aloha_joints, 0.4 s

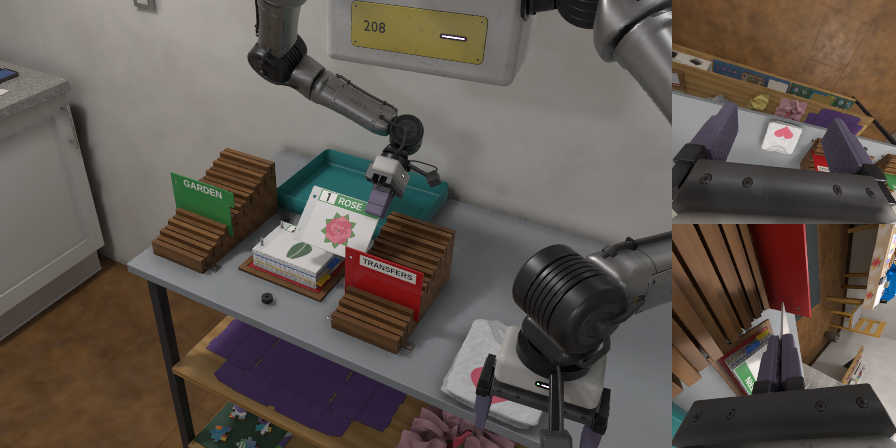R joints -40 28 -75 105 -82 -80 17, -47 -99 192, 73 -9 -68, 67 -8 74, 2. L joints 51 45 -56 95 63 -95 41, 536 289 387, 0 0 -100, 0 -100 0, 94. Torso joints 653. Base. Camera 1016 275 943, -75 -33 -57, -40 92 0
[0.882, 0.781, -0.982, 1.654, 1.107, -1.664, 0.708, 1.00, -0.695, 0.487, -1.304, 1.825, -1.431, -1.388, 0.291, 0.02, 0.653, 0.000, 0.000, 0.000]

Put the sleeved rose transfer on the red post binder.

[0.882, 0.781, -0.982, 1.654, 1.107, -1.664, 0.707, 1.00, -0.651, 0.474, -1.312, 1.442, -1.729, -1.534, 0.689, 0.00, 0.653, 0.000, 0.000, 0.000]
